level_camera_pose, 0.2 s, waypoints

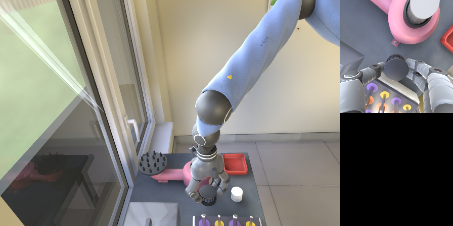R 55 662 506, 0 100 1, 89 0 45, 48, tips 0 -38 176, 15 33 178, -15 32 178. Base. Camera 1510, -6 54 84, 99 11 0
R514666376500600501589500545048t500500500i500500500m500500500 B500500500

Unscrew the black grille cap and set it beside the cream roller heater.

R514674375500600500593500538034t500531490i500475492m500474492 B500501500
